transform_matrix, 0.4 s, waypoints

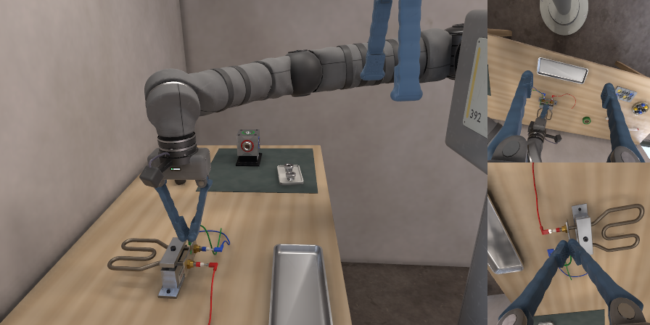R 633 31 944, 0 0 -100, 100 -10 0, 0. L 322 110 1226, 0 0 -100, 0 100 0, 124. Camera 492 621 1322, 5 -92 -38, -100 -3 -5
right matrix: 0.099 0.995 -0.003 0.633 0.995 -0.099 -0.001 0.031 -0.001 -0.003 -1.000 0.944; gripper: 0.000
left matrix: -1.000 -0.002 -0.001 0.322 -0.002 1.000 -0.002 0.110 0.001 -0.002 -1.000 1.226; gripper: 0.124

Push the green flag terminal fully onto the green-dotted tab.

right matrix: 0.099 0.995 -0.003 0.632 0.995 -0.099 -0.001 0.030 -0.001 -0.003 -1.000 0.926
